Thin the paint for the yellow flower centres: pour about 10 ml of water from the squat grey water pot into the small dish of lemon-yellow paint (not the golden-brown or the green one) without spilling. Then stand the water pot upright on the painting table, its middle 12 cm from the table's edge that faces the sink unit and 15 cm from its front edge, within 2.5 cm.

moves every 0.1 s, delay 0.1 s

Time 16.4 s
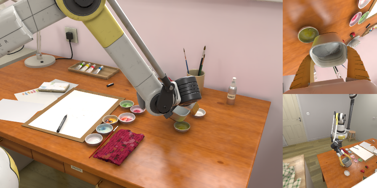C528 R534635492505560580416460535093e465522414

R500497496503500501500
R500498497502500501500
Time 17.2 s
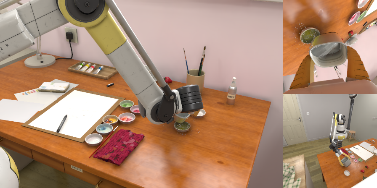C528 R535635490504555583416457533093e467525412

R500499498498500500500
R500500499495500499500
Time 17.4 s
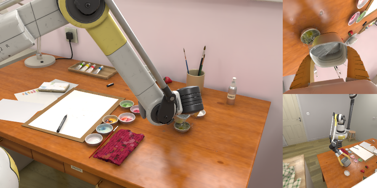C528 R535635489504554584416456532093e467525411

R499500501492500498500
R499500502489500497500
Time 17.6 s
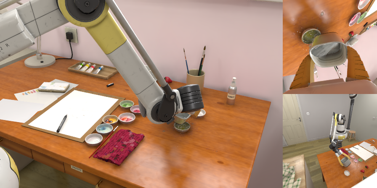C528 R535635489504557582416458534093e467524412

R498500504487500497500
R498499505486500497500
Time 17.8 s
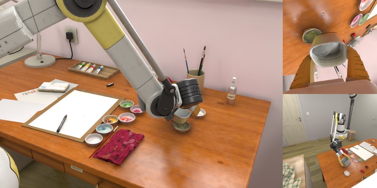C528 R535635490505563577415462537093e465521413

R498499506488500497500
R498499505490500498500
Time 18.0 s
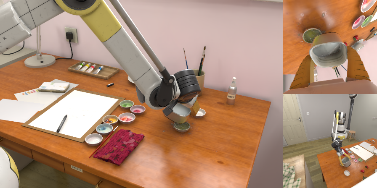C528 R534636491507571570414468540093e462518415

R499498503493500498500
R499498502495500499500
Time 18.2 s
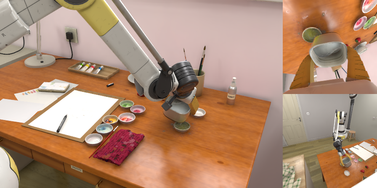C528 R534636492508576565414473542093e461517417

R499498501
R500498500499500500500
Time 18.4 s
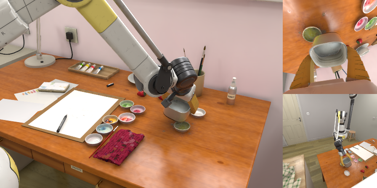C528 R534636493509578562413475543093e460516419

hold
hold
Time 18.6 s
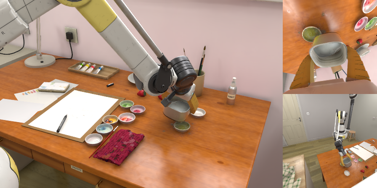C528 R534636493509579561413476544093e460516419

hold
R500497498
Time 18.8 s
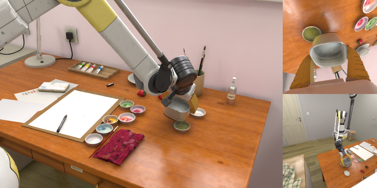C528 R534636493509579561413476544093e459516419

R500497495
R502495489499501500500
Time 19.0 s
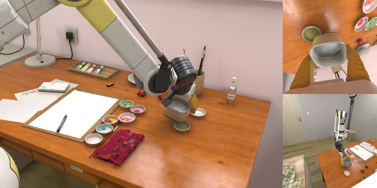C528 R534636493509579561413476544093e459516419

R504493482497502500500
R506492473494503499500
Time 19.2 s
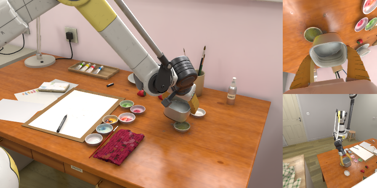C528 R534636491509579561414476544093e459515418

R508492464492505498500
R510493456490507498500
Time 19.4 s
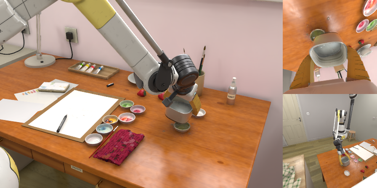C528 R536634486511581557414479547093e459512416

R511494453488509499500
R512497453487510499500
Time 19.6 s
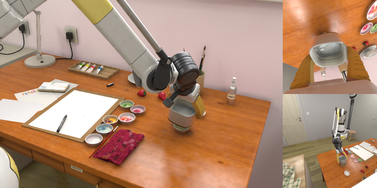C528 R538633476515585551417483552093e458508413

R512498453487511499500
R513499451488512500500
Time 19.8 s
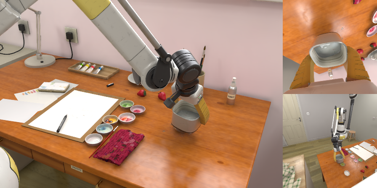C528 R540633466519589542421489560093e457506410

R513500450490513500500
R513503451493513500500
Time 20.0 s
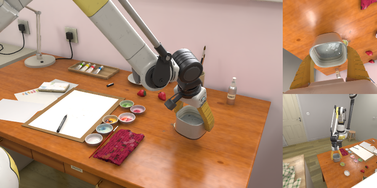C528 R543633456522592532426495567093e456504408

R512505452495513500500
R512508454497513501500
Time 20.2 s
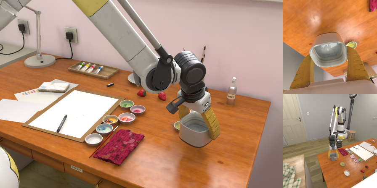C528 R546634446525593525433498574093e457503405

R510511458499513501500
R508514465499511500500
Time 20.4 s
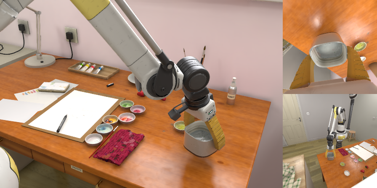C528 R548636436527594521440499580093e459504402

R506515474499509500500
R504516484
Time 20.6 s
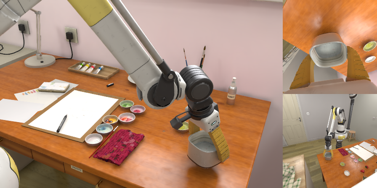C528 R550639428529594519447499585093e461506399

R502515490500502500500
R500511495500501500500
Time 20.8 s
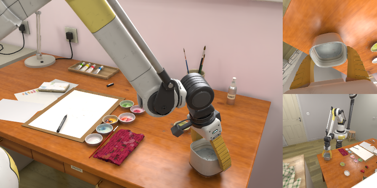C528 R551643424529594517451500587093e463509398

R499506498
R500502500
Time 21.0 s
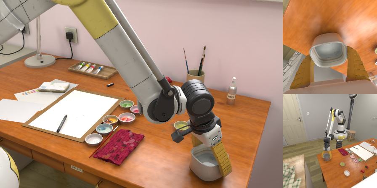C528 R551646423530594517451499587093e464511398

R500500500
hold
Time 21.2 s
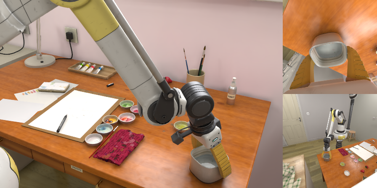C528 R552647423530594517451500587093e465512398

hold
R500500500500500500512
